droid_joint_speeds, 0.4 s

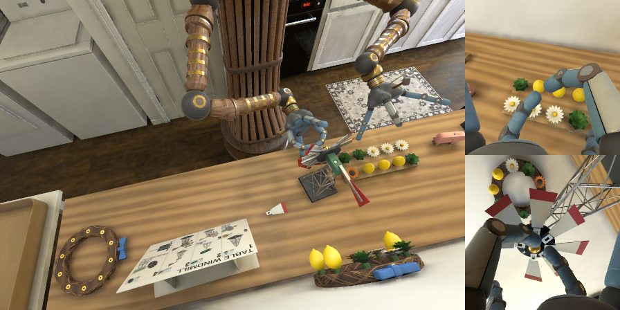R joints 22 72 -123 117 -30 -99 17, 693 47 999, 99 11 0, -11 99 -3, 12, tips 0 -16 163, 144 0 159, 0 16 163, -140 0 163. L joints 84 68 -111 135 -6 -70 -145, 686 394 1009, 90 21 -38, 43 -62 65, 13, tips 0 16 163, 146 0 158, 0 -16 163, -146 0 158. Torso joints 334. Base. Camera 1043 -287 1754, -47 2 -88, 20 97 -9

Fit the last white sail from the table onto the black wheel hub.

[0.33, 0.30, 0.06, 0.48, 0.62, 0.10, -0.47, 0.94, 0.000, 0.000, 0.000, 0.000, 0.000, 0.000, 0.000, 0.000, 0.000, -0.001, 0.000, -0.001, 0.00, 0.00, 0.00, -0.01, 0.00, 0.01, 0.00, 0.93, 0.000, 0.000, 0.000, 0.000, 0.000, 0.000, 0.000, 0.000, 0.000, 0.000, 0.000, 0.000, 0.002, 0.000, 0.000, 0.000]
